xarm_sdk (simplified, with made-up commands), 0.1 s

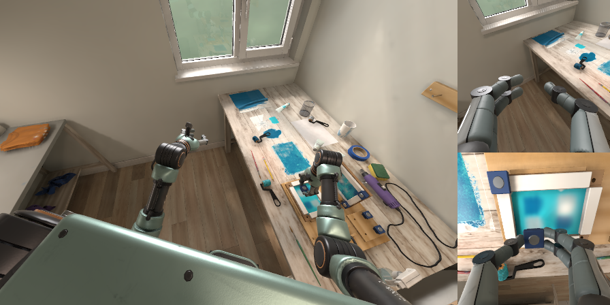R 532 -264 85, -2 -1 -100, -87 -50 3, 26, tips 0 -21 145, 12 22 146, -12 22 146. L 559 272 295, 87 6 -49, -3 -99 -17, 34, tips 0 26 145, 12 -25 146, -12 -25 146. Base. Head 14 52. Camera 126 18 786, 60 15 -79, 24 -97 0
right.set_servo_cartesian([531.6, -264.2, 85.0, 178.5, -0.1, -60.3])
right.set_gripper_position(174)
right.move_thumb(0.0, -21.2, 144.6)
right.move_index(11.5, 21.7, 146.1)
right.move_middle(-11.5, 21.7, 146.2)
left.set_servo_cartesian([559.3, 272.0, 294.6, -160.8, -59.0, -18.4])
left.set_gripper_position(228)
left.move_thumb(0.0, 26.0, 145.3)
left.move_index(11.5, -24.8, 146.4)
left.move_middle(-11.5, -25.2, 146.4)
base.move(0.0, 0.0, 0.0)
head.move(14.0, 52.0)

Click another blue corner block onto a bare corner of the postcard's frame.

right.set_servo_cartesian([551.1, -222.2, 86.0, 178.4, 0.0, -60.3])
right.set_gripper_position(74)
right.move_thumb(0.0, 2.9, 134.5)
right.move_index(11.5, 1.7, 139.1)
right.move_middle(-11.5, 0.7, 138.2)
left.set_servo_cartesian([559.2, 272.5, 294.5, -160.8, -59.0, -18.5])
left.set_gripper_position(230)
left.move_thumb(0.0, 26.3, 145.2)
left.move_index(11.5, -25.5, 146.4)
left.move_middle(-11.5, -25.5, 146.9)
